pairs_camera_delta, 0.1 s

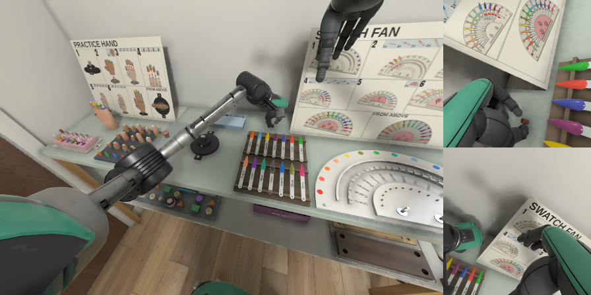R 214 -178 349, 10 69 71, 40 -68 61, 96, tips 15 -12 123, 21 106 124, 4 106 125, -13 107 122, -28 104 102. L 190 -91 598, 8 54 83, -87 44 -20, 6, tips 15 -32 125, 16 -62 125, 6 -44 74, -10 -40 66, -21 -39 59. Camera 403, -10 -69 -71

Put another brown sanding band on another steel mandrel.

R: position x=+0 y=+0 z=+0 rotation rx=+0.0 ry=+0.1 rz=+0.1 | L: position x=+0 y=+2 z=+2 grip=+1 thumb thumb_x=+0 thumb_y=+0 thumb_z=+0 index index_x=+0 index_y=+1 index_z=+0 middle middle_x=+0 middle_y=+0 middle_z=-1 ring ring_x=+0 ring_y=+0 ring_z=+0 little little_x=+0 little_y=+0 little_z=+0
